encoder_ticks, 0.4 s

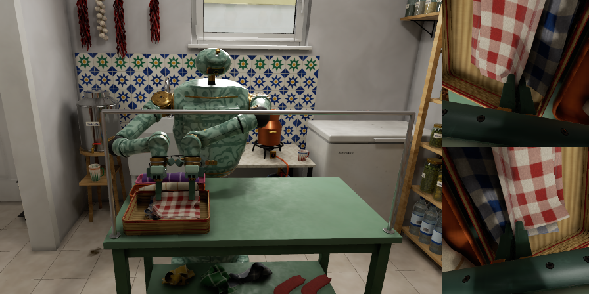R joints 57 40 -52 109 85 -116 0, 529 -209 53, 34 0 -94, 94 1 34, 4. L joints 101 -5 -109 76 99 -81 21, 532 -82 56, 35 -1 -94, -94 0 -35, 3. Torso joints 298. Base. Camera 1607 -30 596, -95 5 -30, 5 100 2
2698,2501,1453,3293,3016,728,2053,4,3199,1989,803,2917,3175,1126,2282,3,298,0,0,2048

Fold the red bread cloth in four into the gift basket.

2701,2508,1447,3302,3032,710,2076,4,3206,1988,800,2923,3199,1105,2289,3,298,0,0,2048
